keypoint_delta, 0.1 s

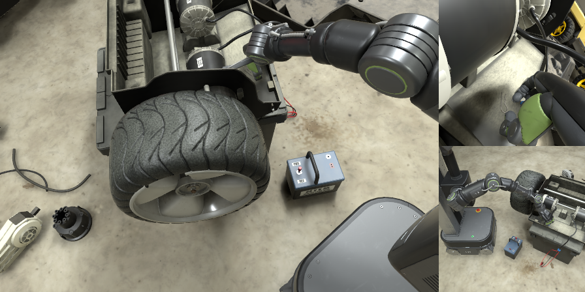R 24 739 624, 10 99 -6, -17 8 98, 11, tips 18 32 98, 21 69 98, 6 50 70, -12 46 63, -25 44 58. Camera 1119, -9 88 47, 99 10 0

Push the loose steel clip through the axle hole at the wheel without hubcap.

R499502499502499497501500506t500500500i500500500m500500500r500500501l500499500
